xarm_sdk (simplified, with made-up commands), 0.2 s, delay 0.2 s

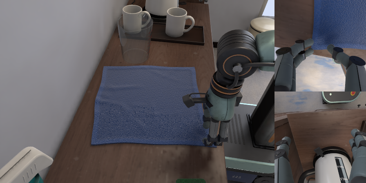R 329 -237 906, 0 0 -100, 0 100 0, 126, tips 0 -75 146, 12 74 147, -12 74 147. L 324 495 840, 0 2 -100, 17 -98 -2, 29, tips 0 24 145, 12 -22 147, -12 -22 147. Camera 444 859 1323, 12 -70 -71, -99 -17 0
right.set_servo_cartesian([329.0, -237.0, 905.9, -179.9, -0.1, 180.0])
right.set_gripper_position(850)
right.move_thumb(0.0, -74.9, 145.6)
right.move_index(11.5, 73.6, 146.7)
right.move_middle(-11.5, 73.6, 146.8)
left.set_servo_cartesian([324.1, 494.7, 840.1, -178.6, -0.1, 9.8])
left.set_gripper_position(196)
left.move_thumb(0.0, 23.8, 145.2)
left.move_index(11.5, -22.3, 146.9)
left.move_middle(-11.5, -22.3, 146.9)

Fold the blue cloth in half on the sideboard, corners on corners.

right.set_servo_cartesian([328.8, -236.8, 906.1, -179.9, -0.1, 180.0])
left.set_servo_cartesian([324.4, 494.3, 829.4, -178.6, -0.2, 9.9])
left.set_gripper_position(198)
left.move_thumb(0.0, 23.2, 146.0)
left.move_index(11.5, -23.2, 146.8)
left.move_middle(-11.5, -23.2, 146.8)
